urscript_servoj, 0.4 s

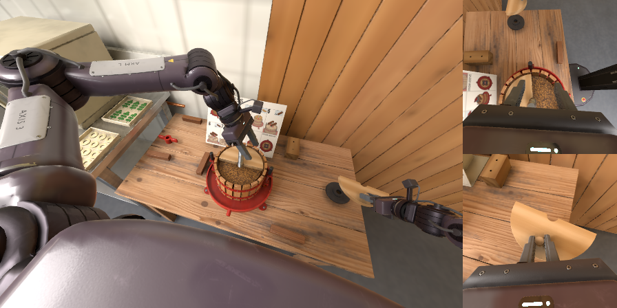R joints 76 86 -113 97 -16 3 -102, 501 -441 864, 58 20 -79, 33 -94 0, 17. L joints 102 47 -99 111 -58 24 -117, 446 47 1062, -7 -53 -85, -99 15 -1, 56. Torso joints 776. Base. Camera 125 19 1477, 55 17 -81, 29 -96 0
servoj([1.3221, 1.5097, -1.9643, 1.6876, -0.2765, 0.0453, -1.7741]) # right
rq_move(216) # right
servoj([1.7819, 0.8198, -1.7357, 1.9286, -1.0089, 0.4240, -2.0501]) # left
rq_move(125) # left
set_torso([0.776])
set_base([0.000, 0.000, 0.0000])

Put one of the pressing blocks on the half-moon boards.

servoj([1.3713, 1.4903, -1.8605, 1.9222, -0.4340, -0.1514, -1.6730]) # right
rq_move(255) # right
servoj([1.7625, 0.9698, -1.7099, 2.0012, -0.9957, 0.2910, -1.8509]) # left
set_base([0.000, 0.000, -0.0002])
